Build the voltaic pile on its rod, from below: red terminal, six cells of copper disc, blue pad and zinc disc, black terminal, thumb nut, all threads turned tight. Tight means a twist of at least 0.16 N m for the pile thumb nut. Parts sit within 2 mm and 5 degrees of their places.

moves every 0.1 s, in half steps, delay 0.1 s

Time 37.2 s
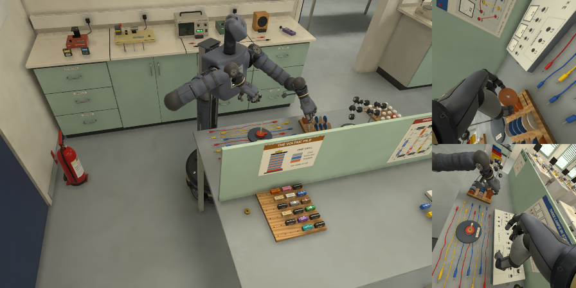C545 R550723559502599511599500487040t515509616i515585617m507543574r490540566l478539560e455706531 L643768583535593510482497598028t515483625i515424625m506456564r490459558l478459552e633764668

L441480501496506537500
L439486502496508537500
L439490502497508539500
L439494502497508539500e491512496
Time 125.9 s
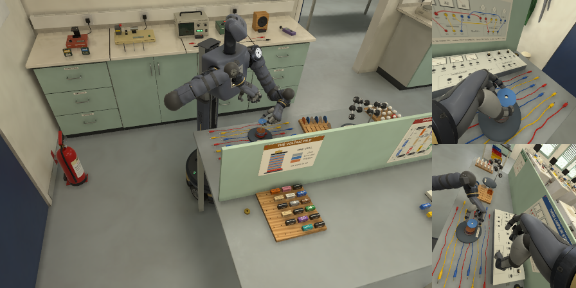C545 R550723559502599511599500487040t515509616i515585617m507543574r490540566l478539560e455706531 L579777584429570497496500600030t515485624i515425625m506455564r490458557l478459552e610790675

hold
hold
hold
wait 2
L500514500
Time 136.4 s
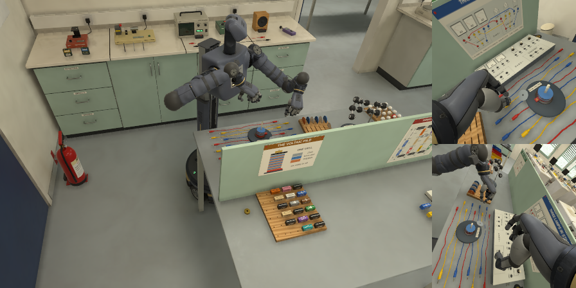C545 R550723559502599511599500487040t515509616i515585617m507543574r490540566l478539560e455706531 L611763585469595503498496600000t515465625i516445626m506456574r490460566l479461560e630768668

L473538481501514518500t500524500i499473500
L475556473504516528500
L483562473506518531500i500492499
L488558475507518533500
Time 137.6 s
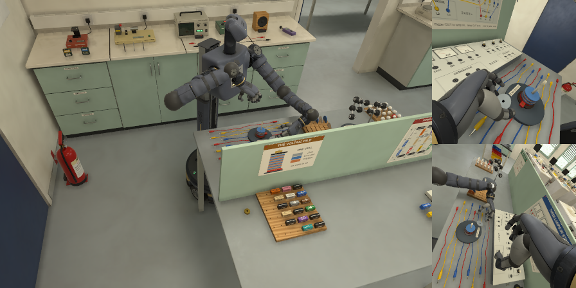C545 R550723559502599511599500487040t515509616i515585617m507543574r490540566l478539560e455706531 L603792576425559531535496593041t515492625i515415625m506456574r490460566l479461560e621773657

L500520500
hold
hold
hold
hold
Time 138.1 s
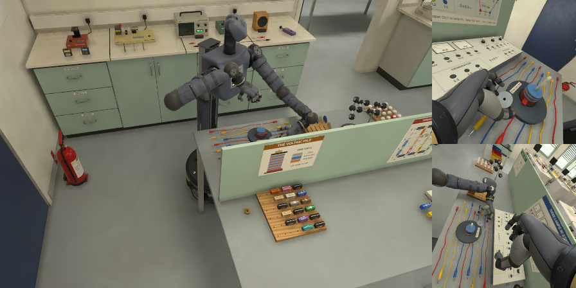C545 R550723560502599511599500487040t515509616i515585617m507543574r490540566l478539560e455706531 L603795576425559532536496593041t515492625i515415625m506456574r490460566l479461560e620774655

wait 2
L493510499
L485522494
L480536493
L480544493
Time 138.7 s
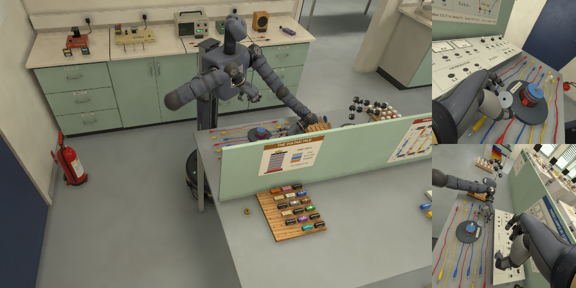C545 R550723560502599511599500487040t515509616i515585617m507543574r490540566l478539560e455706531 L602798575425559531536496593041t515492625i515415625m506456574r490460566l479461560e619775655

L486542496
L495530498
L498516501
hold
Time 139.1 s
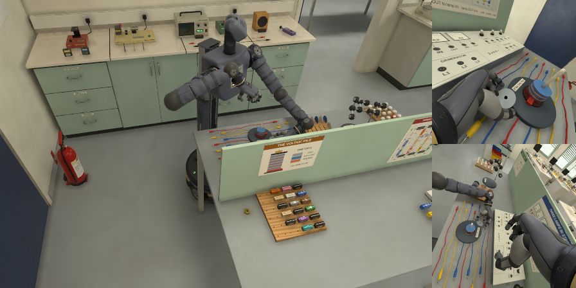C545 R550723559502599511599500487040t515509616i515585617m507543574r490540566l478539560e455706531 L599805574425559531536496593041t515491625i515415625m506456574r490460566l479461560e616777654

hold
L498506501501500502500
Ll499500500
hold
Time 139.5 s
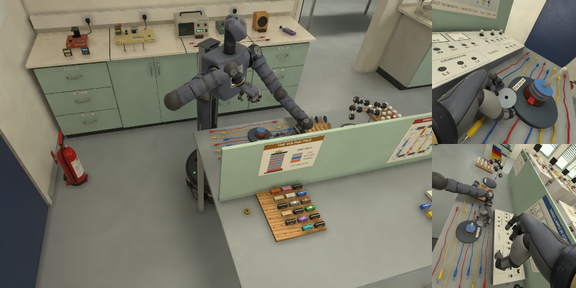C545 R549723560502599511599500487040t515509616i515585617m507543574r490540566l478539560e455706531 L599806574426560531536497593041t515491625i515415625m506456574r490460566l479461559e616777654

hold
Lt500496500i500505500
hold
Li500505500
Lt500497500i500505500
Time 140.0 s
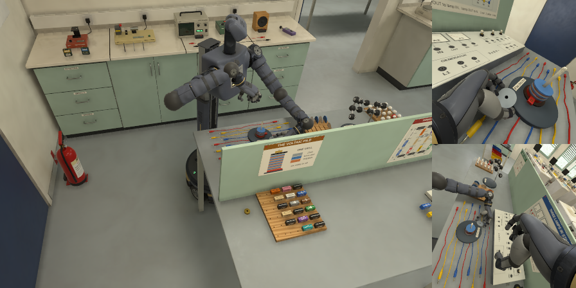C545 R550723560502599511599500487040t515509616i515585617m507543574r490540566l478539560e455706531 L599806574426560530536497593036t515488625i515419625m506456574r490460566l479461559e616777655

Lt500497500i500505500
Lt500497500i500505500
Lt500496500i500505500
Lt500496500i500500501
Lt500498500i500502500
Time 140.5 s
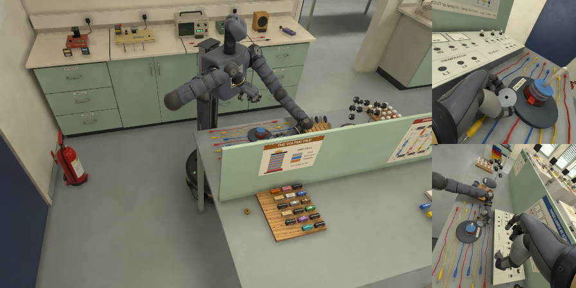C545 R550723560502599511599500487040t515509616i515585617m507543574r490540566l478539560e455706531 L599806574426560530536497593030t515486625i515425625m506456574r490460566l479461559e616777655

Lt500494499i501507499m500500498r500500498l500499499
Lt500494499i501509498m500500497r500500497l501500497
Lt500492499i501509499m500500497
Lm500500497r500500497l500500498
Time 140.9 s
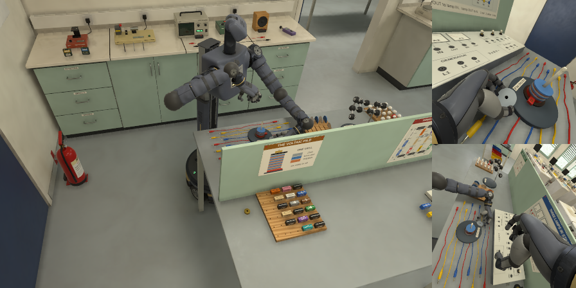C545 R549723560502599511599500487040t515509616i515585617m507543574r490540566l478539560e455706531 L599806574426560530536497593029t515484624i515426625m506456572r490460565l479461558e616777655

Lt500491499m500500497r500500497l500500498
Lm500500497l500500498
L499500503m500500497r500500497l500499498
L499494503
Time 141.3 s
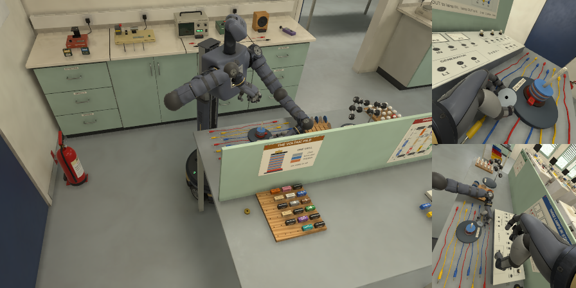C545 R549723559502599511599500487040t515509616i515585617m507543574r490540566l478539560e455706531 L599806574426559531536497593028t515484624i515426626m506456568r490460561l479461555e616777654

L501484502m500500497r500499498l500499498
L501474502
L498454501498500497500t500495500i500506499m500499498r500499499l500499499
L496428500492502491500t501496500i500504499m500500501r499498499
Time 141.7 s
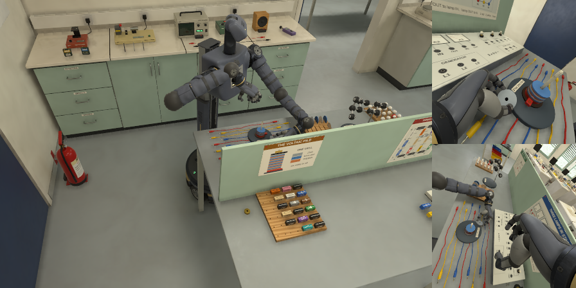C545 R550723559502599511599500487040t515509616i515585617m507543574r490540566l478539560e455706531 L599803574425559531536496593022t515480624i516429625m506456565r490460559l479460553e617777655

L488408502488506484500i500504499r499499500l500500501
L477400508484508475500t501494499i500504499m500500502
L466400512483508470500t501492499i500506499e529474511
L459404516482506469500i501507499
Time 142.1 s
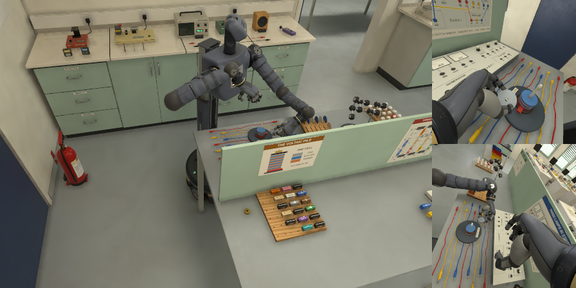C545 R550723559502599511599500487040t515509616i515585617m507543574r490540566l478539560e455706531 L596786575434570528539499592023t515481624i515430625m506456566r490458559l479459553e621774657

L455428518485504469500t501492499m500500499r500499499l500500499
L457464517488502475500
L466496512492500482500m500500498
L482520505r500500499
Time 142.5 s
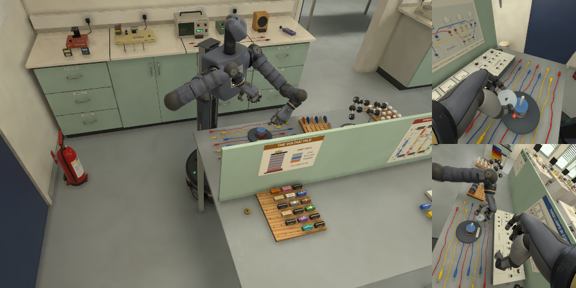C545 R549723559502599511599500487040t515509616i515585617m507543574r490540566l478539560e455706531 L588771578453586521541500591022t515480625i515430625m506456566r490458558l478459553e625770658

L497524502
hold
hold
Lt501494499i500505499m500500501
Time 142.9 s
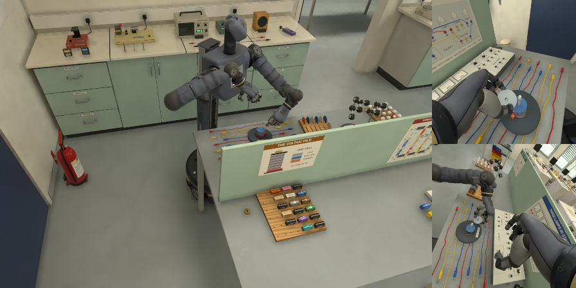C545 R550723559502599511599500487040t515509616i515585617m507543574r490540566l478539560e455706531 L586775579456588520541500591022t515480625i515430625m506456565r490458558l478459552e625771660

Lt501495499i500504499m500500502r500500501l501500501
Lr500500502
Lm500500502l501500502
hold
L500500500
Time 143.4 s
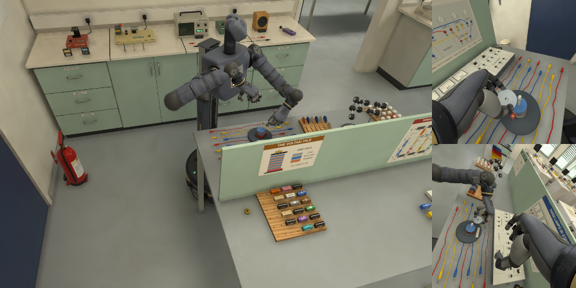C545 R550723559502599511599500487040t515509616i515585617m507543574r490540566l478539560e455706531 L586775579456588520541500591023t515480624i515430625m506456567r490458559l479459554e625771660

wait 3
L491498505
L484498512
L475496516
L470496519
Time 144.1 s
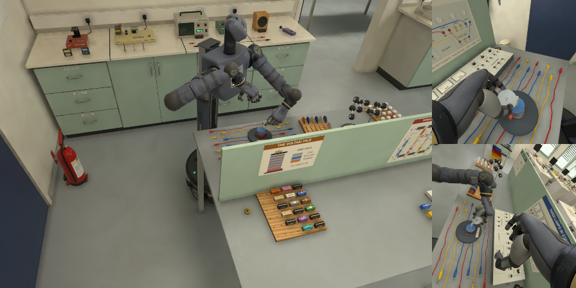C545 R550723559502599511599500487040t515509616i515585617m507543574r490540566l478539560e455706531 L584775580456588520541500591023t515480624i515430625m506456567r490458560l479459554e624772660

L471496518
L478498514
L488502507
L496508500
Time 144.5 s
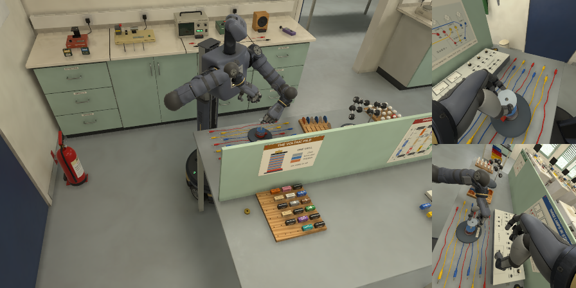C545 R550723559502599511599500487040t515509616i515585617m507543574r490540566l478539560e455706531 L578774584456588520541500591023t515480624i515430625m506456567r490458560l479459554e624774662

L498512497
L498512497
L497508499
L498504501
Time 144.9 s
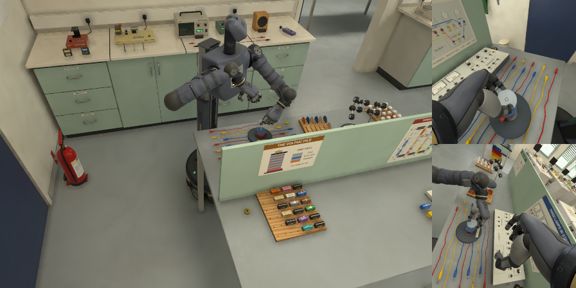C545 R550723559502599511599500487040t515509616i515585617m507543574r490540566l478539560e455706531 L578777583456588520541500591023t515481624i515430625m506456567r490458560l479459554e623775662

hold
hold
hold
hold
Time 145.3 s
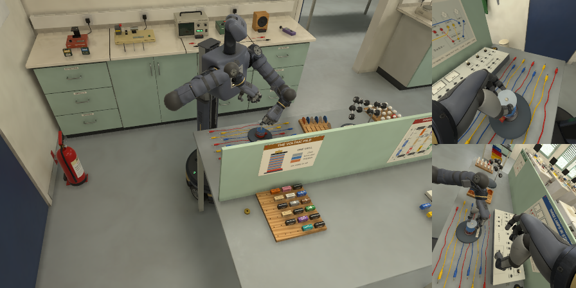C545 R550723559502599511599500487040t515509616i515585617m507543574r490540566l478539560e455706531 L578777583456588520541500591023t515481624i515430625m506456567r490458560l479459554e623775662

hold
L500512500
L500528500
L500550500
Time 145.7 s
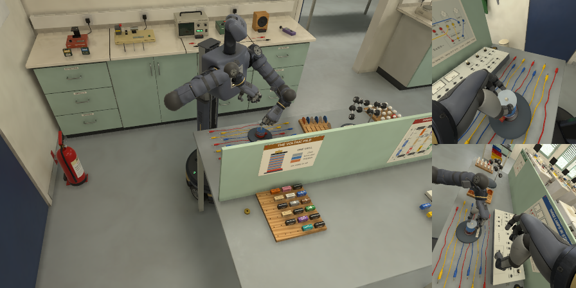C545 R550723559502599511599500487040t515509616i515585617m507543574r490540566l478539560e455706531 L578779583456588520541500591023t515481624i515430625m506456567r490458560l479459554e623775663

L500562500
L499564503t497495500i500502500m500500501r500501501
L494566501t493497501
L495558496t485500502i500496501m500500502r500501502l500500501
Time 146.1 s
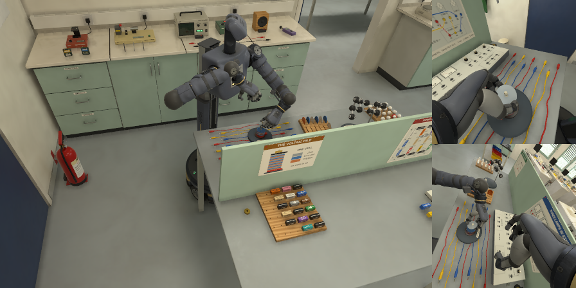C545 R550723561502599511599500487040t515509616i515585617m507543574r490540566l478539560e455706531 L579787584456588521542499591021t524480624i515434625m506456567r490458560l479459554e621777665

L499518494497500499500t496510500i500486501m500501504r500501503l500500502
Lt498515500i499480501m500501505r500502504
Lt498515500i500483500m500500505
Lt498512500r500500502l500500502
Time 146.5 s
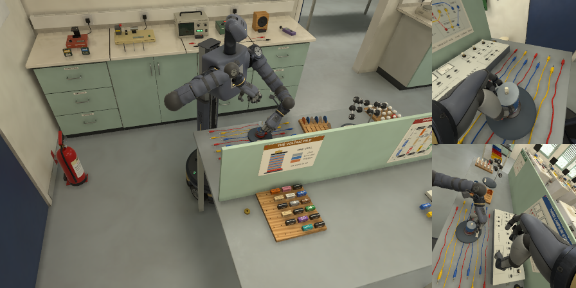C545 R550723559502599511599500487040t515509616i515585617m507543574r490540566l478539560e455706531 L579791582456588520541500591036t516488624i515418626m506456567r490460564l478459556e620780667

Lt499504500m500500505
Lt500499500m500500505r500499501
L496498505t500498500m500500506l500501501
Lm500500506r500500501
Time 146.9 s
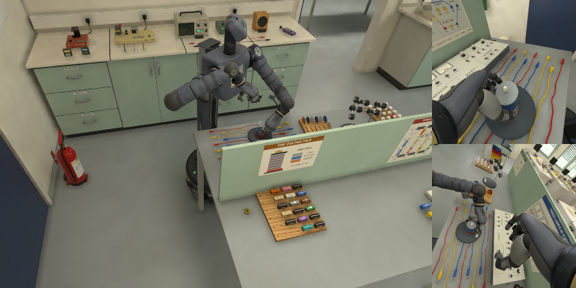C545 R550723559502599511599500487040t515509616i515585617m507543574r490540566l478539560e455706531 L578792583456588520542500591045t515494624i515412625m506456572r490460565l478460558e620780667

Lm500501506
Ll501500501
Ll501500501
hold
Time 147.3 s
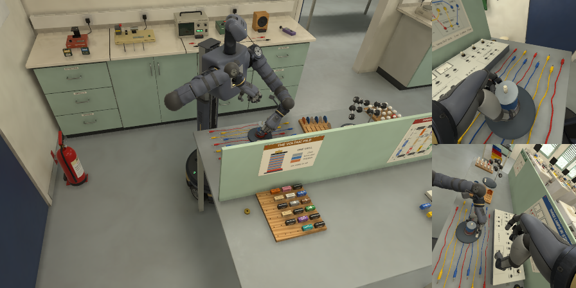C545 R550723559502599511599500487040t515509616i515585617m507543574r490540566l478539560e455706531 L578792583456588520541500591044t515494624i515412625m506456578r490460566l479460559e620780667

hold
L497488506m500501501
L500476509m500501500
L498460508
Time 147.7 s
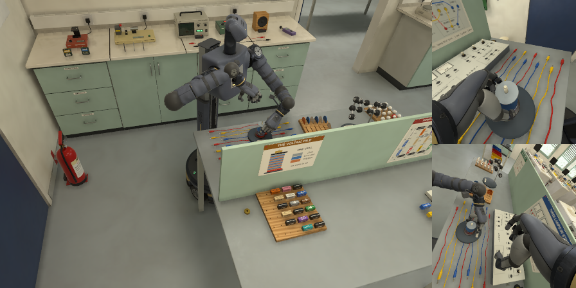C545 R550723559502599511599500487040t515509616i515585617m507543574r490540566l478539560e455706531 L579791583456588520541500591044t515494624i515412625m506456578r490460566l479460559e620780667

L495450507m500501499
L492438507
L490436510498500497500m500501496
L495456519495500491500m500499497
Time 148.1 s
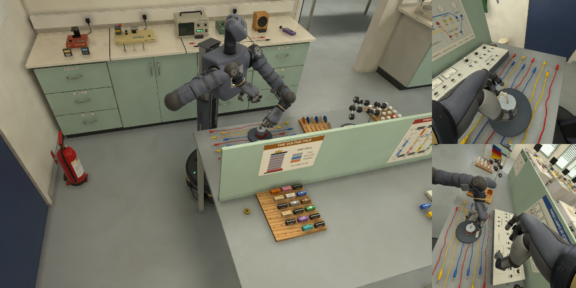C545 R550723559502599511599500487040t515509616i515585617m507543574r490540566l478539560e455706531 L578780584456588520542500591044t515494624i515412625m506457577r490460566l479460559e622777665

L500480528495500487500
L501492534494500485500
L498496538493500483500
L496500537493502483500
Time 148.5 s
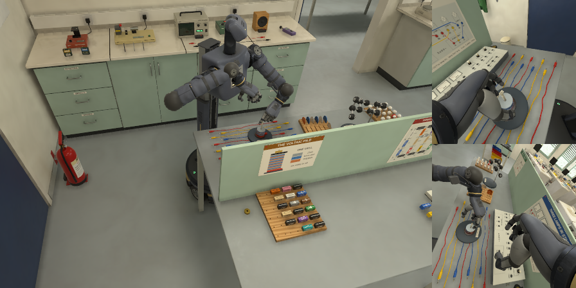C545 R550723559502599511599500487040t515509616i515585617m507543574r490540566l478539560e455706531 L578776590465592516541500591044t515494624i515412625m506456575r490460566l479460559e625775667

L496502530495500487500
L498506517496500493500
L499510507
L499512503
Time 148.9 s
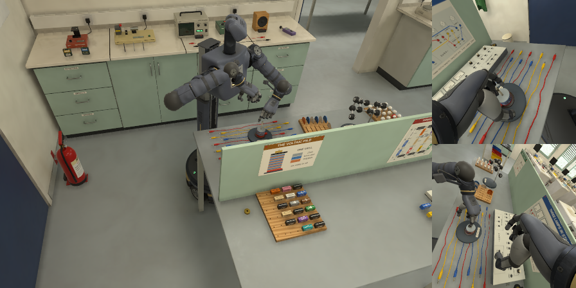C545 R549723559502599511599500487040t515509616i515585617m507543574r490540566l478539560e455706531 L578777595473595512541500591044t515494624i515412625m506456575r490460566l479460559e627775673

L501512502
L500512500
L500512500
L500510500
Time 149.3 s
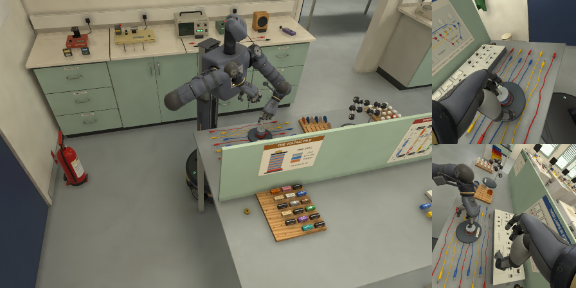C545 R550723559502599511599500487040t515509616i515585617m507543574r490540566l478539560e455706531 L578780596473595512542500591044t515494624i515412625m506456575r490460566l479460559e626776674

L500506500
L500504500
hold
hold
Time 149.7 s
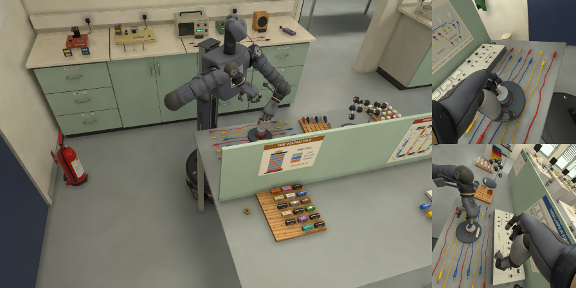C545 R550723559502599511599500487040t515509616i515585617m507543574r490540566l478539560e455706531 L578781596473595512542500591044t515494624i515412625m506456575r490460566l479460559e626777675

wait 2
L500482500t500499500i500502500
L502462499501500497500t500494500i500506500m500500498r500500498l500500499
L511434491503494494500t500497500i499503500m500500499r500500499l500501500
L523416485505488488500t500497500i500503500
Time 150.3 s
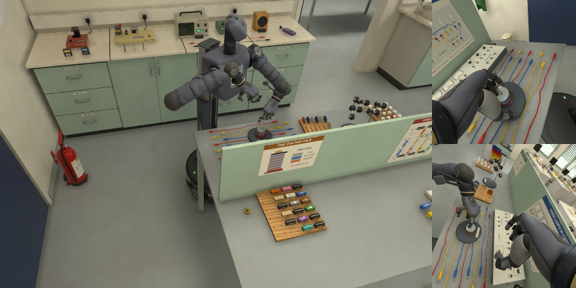C545 R550723560502599511599500487040t515509616i515585617m507543574r490540566l478539560e455706531 L578778595473596512542500591042t515492624i515414625m506456574r490460566l479460559e627775673

L545420477505480481500t500493500i500507500m500500498r500499498l500500498
L563434474509476475500t501500500i500501500m500500501r500500501l500500501
L579448474508476473500t500501500i500499500l500500501
L588462478507476471500i500496500e535420492
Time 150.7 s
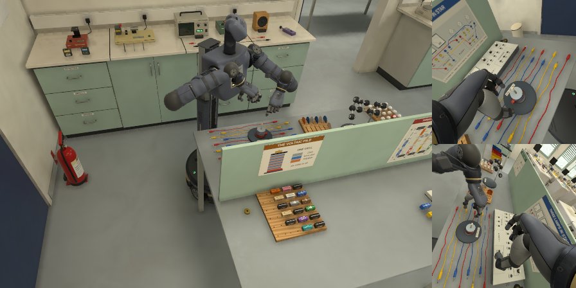C545 R549723559502599511599500487040t515509616i515585617m507543574r490540566l478539560e455706531 L587762591484598514529491595033t515486624i515421625m506456573r490460564l479461558e633761663

L595474481506476469500e533426506
L600482483506476469500
L604490485505478468500
L605498487505480468500
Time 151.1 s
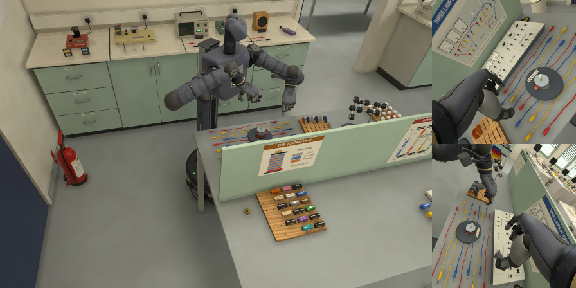C545 R550723560502599511599500487040t515509616i515585617m507543574r490540566l478539560e455706531 L608755587503598518508482598038t515490624i515417625m506456574r490460566l478461560e639746662

L607504490504484466500
L608510492504486466500
L606514493501486465500
L604520494501488465500
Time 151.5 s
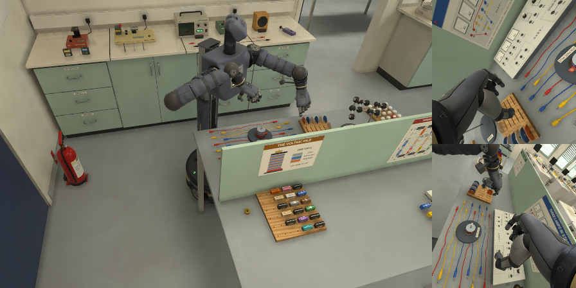C545 R550723559502599511599500487040t515509616i515585617m507543574r490540566l478539560e455706531 L632756584523595523491479597038t515490624i515417625m506456574r490460566l478461560e642740664

L604526494499492466500
L604532497498496464500
L601540500496500464500
L599546504494504464500
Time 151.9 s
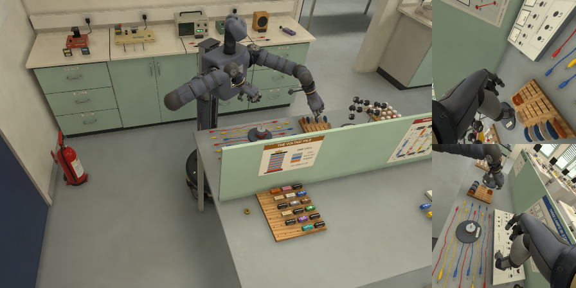C545 R550723559502599511599500487040t515509616i515585617m507543574r490540566l478539560e455706531 L655760583544586525479483596038t515490624i515417625m506456574r490460566l478461560e643740668

L592556508490510469500
L582564511486516471500
L556574514486516478500
L529576511489514488500
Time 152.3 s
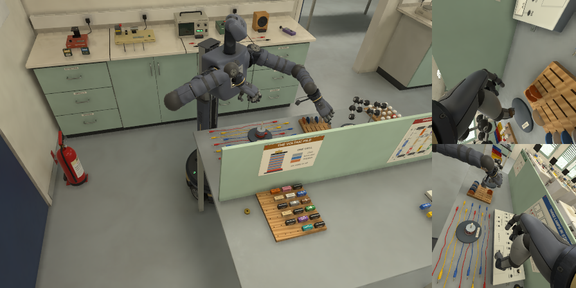C545 R550723559502599511599500487040t515509616i515585617m507543574r490540566l478539560e455706531 L676771585564575517481494598038t515490624i515417625m506456574r490460566l478461560e643745678

L509578504
L501574502
L497560499
L498542501
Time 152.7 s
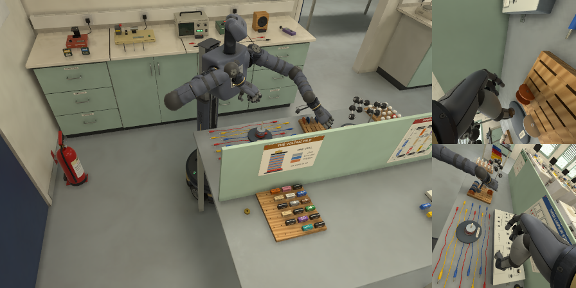C545 R550723560502599511599500487040t515509616i515585617m507543574r490540566l478539560e455706531 L680787586569572510487499599038t515490624i515417625m506456574r490460566l478461560e641753685

L500522500
hold
hold
hold
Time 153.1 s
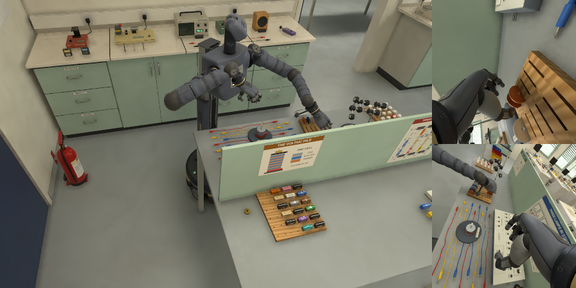C545 R550723559502599511599500487040t515509616i515585617m507543574r490540566l478539560e455706531 L680792586569572509487499599038t515490624i515417625m506456574r490460566l478461560e640756685

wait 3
L498508501
L498518501
L499528498
L499532498
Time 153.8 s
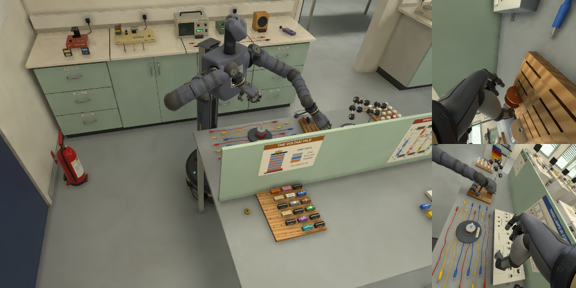C545 R550723559502599511599500487040t515509616i515585617m507543574r490540566l478539560e455706531 L680795586569572509487499599038t515490624i515417625m506456574r490460566l478461560e640757685

L498530501
L500522500499502498500t500495500i500504500
L500514500t500494500i500505500
L498510501500500500500i500505500
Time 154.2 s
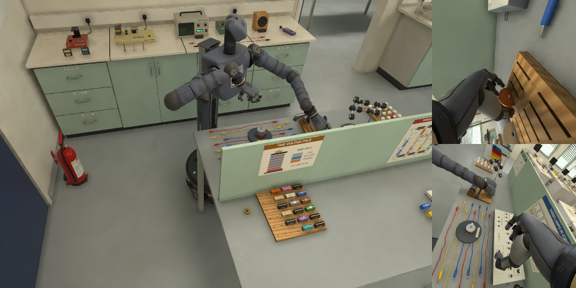C545 R550723559502599511599500487040t515509616i515585617m507543574r490540566l478539560e455706531 L680800586569572509488500599035t515488624i515419625m506456574r490460566l478461560e639760685

L500504500t500496500i500505500
L500502500t501501500i500505500
Li500501500
Lt501496500i500504500m500500499r500500499l501500499
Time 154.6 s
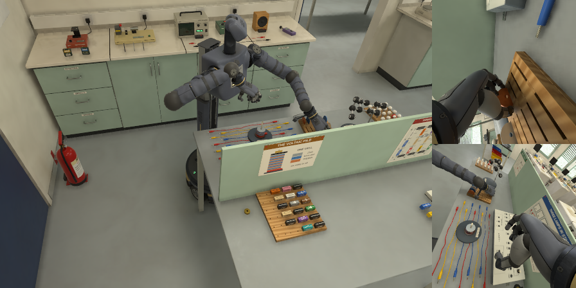C545 R550723559502599511599500487040t515509616i515585617m507543574r490540566l478539560e455706531 L680801586569572509488500599031t514486624i515423626m506456574r490460566l478461560e638760685

Lt501492499i501507499m500500497r500500497l501500497
hold
L500498500t501492499i501508499m500500497r500500497l501500497
L500490500m500500497r500500497l501500497
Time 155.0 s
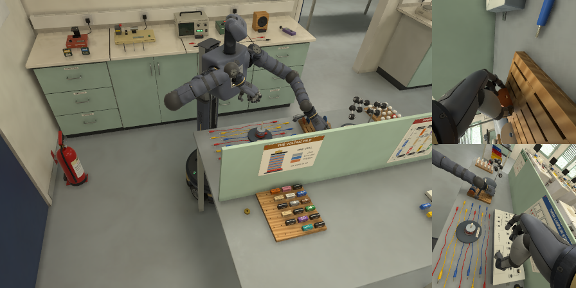C545 R550723559502599511599500487040t515509616i515585617m507543574r490540566l478539560e455706531 L680801586569572509488500599029t515484624i515424625m506456572r490460564l479461557e638760685

L500482500i500508499m500500497r500500497
L500472500m500500497r500500497l500500498
L500464500
L500440500499500503500t499492499m500500497r500499498l500499498
